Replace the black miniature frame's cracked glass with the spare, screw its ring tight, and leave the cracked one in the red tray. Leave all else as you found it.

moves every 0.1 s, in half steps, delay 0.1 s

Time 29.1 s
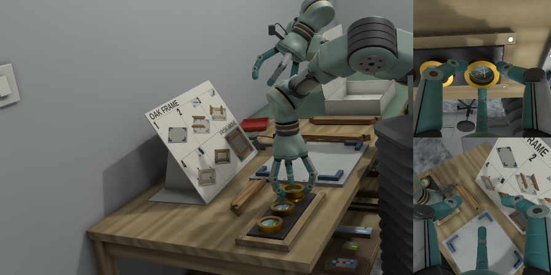C517 R535573604433572480497524597074t500455647i539522646m462522647e570559679 L540634560500600500502500600052t500534646i530483646m471484646e580542513

L503490500
L503480500
L503464500
L502454499501502504500
L499450493509504519500
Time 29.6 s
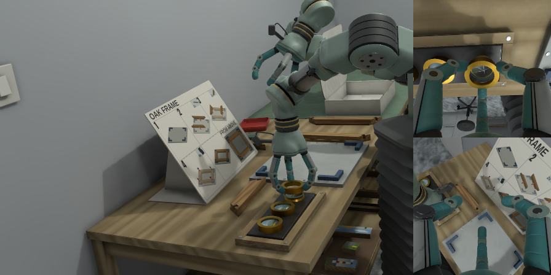C517 R535573604433572480497524597074t500455647i539522646m462522647e570559679 L540631561500600500502500600052t500534646i530483646m471484646e581540513

R505498496500498500500 L494450484514508535500
R507504481500490503500 L482452468522510547500
R510518460500480506500 L467452452522512550500
R511548433498474507500 L447454432519514547500
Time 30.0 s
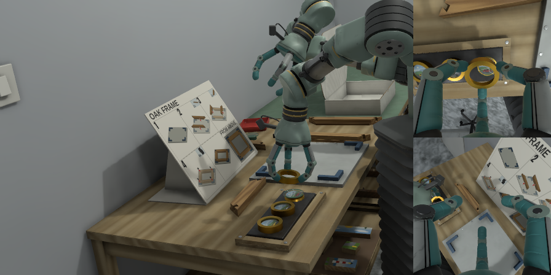C517 R536573603433571478493524597074t500455647i539522646m462522647e570560678 L537623558480597510508492599052t500534646i530483646m471484646e587534504

R510578414498472507500e471554464 L435458416515514542500
R508600406500472506500e468566457 L446464398511516538500
R510608407504472505500e468572448 L474470385508518533500
R511610409509472495500e469568437 L517474379497518527500
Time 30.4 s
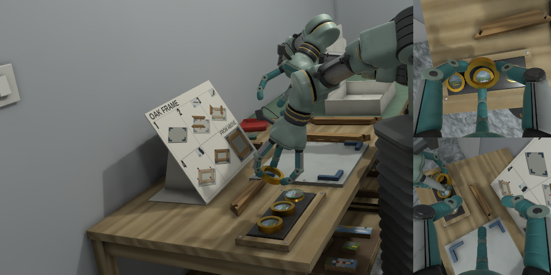C517 R537587588435569467477523594074t500455647i539522646m462522647e565568673 L526616543458588522520486597052t500534646i530483646m471484646e595536486

R511608411518476484500e472542431 L550476380489516520500e586540386
R509602416525480473500e475520419 L555474381479512515500e584546398
R507596423529482467500 L542470377472508516500e579552411
R506586431533484461500 L520468374466506519500e567540434
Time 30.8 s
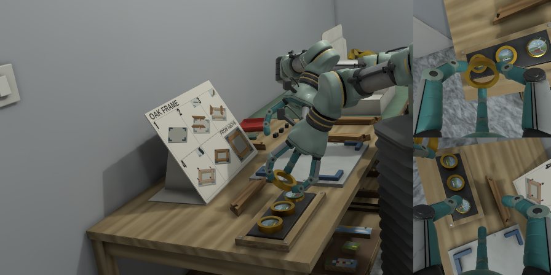C517 R538606572448579467465516592074t500455647i539522646m462522647e560576661 L532611522449583520531496595052t500534646i530483646m471484646e610543464

R503578442533486458500 L510470377462502520500e558538447
R502564456535488454500 L505478393456500522500e542530463
R502554469535488454500 L506490413450498525500e525534473
R501538480531490457500 L504502441450496525500e503532485
